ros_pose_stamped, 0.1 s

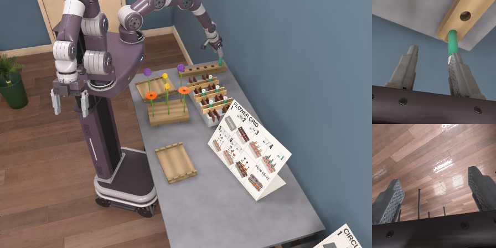R 103 -497 575, 5 -35 -94, 99 14 0, 94. L 463 566 185, 26 23 -94, -69 72 -1, 45. Base. Camera 737 -1248 1442, -18 67 -72, 97 26 0
right_pose: {position: {x: 0.1028, y: -0.4974, z: 0.5748}, orientation: {x: 0.646, y: 0.742, z: -0.118, w: 0.134}}
right_gripper: {position: 0.0940}
left_pose: {position: {x: 0.4632, y: 0.5662, z: 0.1853}, orientation: {x: -0.368, y: 0.913, z: 0.060, w: 0.166}}
left_gripper: {position: 0.0455}
base: {forward: 0.0000, left: 0.0000, turn_left: 0.000}

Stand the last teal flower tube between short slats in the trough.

right_pose: {position: {x: 0.1030, y: -0.4970, z: 0.5749}, orientation: {x: 0.646, y: 0.742, z: -0.118, w: 0.134}}
left_pose: {position: {x: 0.4656, y: 0.6109, z: 0.1773}, orientation: {x: -0.389, y: 0.899, z: 0.074, w: 0.184}}
base: {forward: 0.0001, left: 0.0000, turn_left: 0.000}
